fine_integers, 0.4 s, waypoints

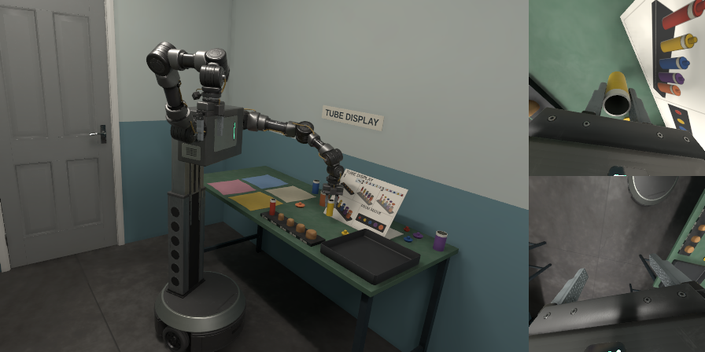R 385 -503 1372, 0 0 -100, 0 100 0, 110. L 656 296 901, 0 0 -100, 93 38 0, 37. Base. Camera 1148 -1592 1636, -42 86 -30, 89 46 7
38542,-50255,137161,-10,-31412,1,11000,65628,29558,90053,17493,26074,-20,3689,0,0,0

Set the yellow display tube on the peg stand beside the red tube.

38528,-50290,137152,-5,-31416,7,11000,62552,27130,94481,17591,26006,1,3225,6,0,-1
